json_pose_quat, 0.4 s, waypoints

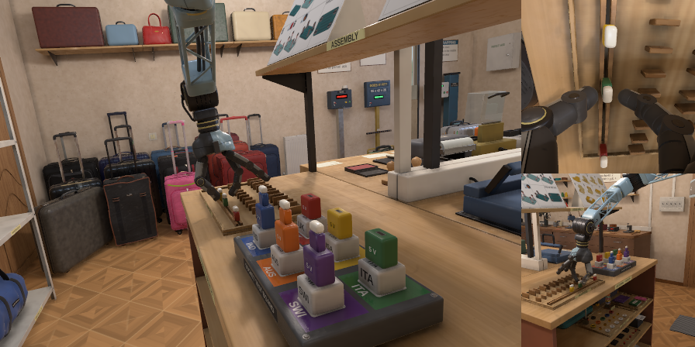R 697 23 64, 10 -4 -99, 94 -34 11, 24, tips 0 -25 176, 30 124 157, 0 22 178, -30 124 157. Camera 247 -771 304, 58 78 -21, 79 -61 -9
{"arm": {"position": [0.697, 0.023, 0.064], "rotation": [0.046, 0.817, 0.574, 0.029], "gripper": 0.024, "thumb": [0.000, -0.025, 0.176], "index": [0.030, 0.124, 0.157], "middle": [0.000, 0.022, 0.178], "ring": [-0.030, 0.124, 0.157]}}

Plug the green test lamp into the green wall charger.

{"arm": {"position": [0.697, 0.022, 0.046], "rotation": [0.047, 0.817, 0.574, 0.030], "gripper": 0.009, "thumb": [0.000, -0.017, 0.176], "middle": [0.000, 0.014, 0.178]}}
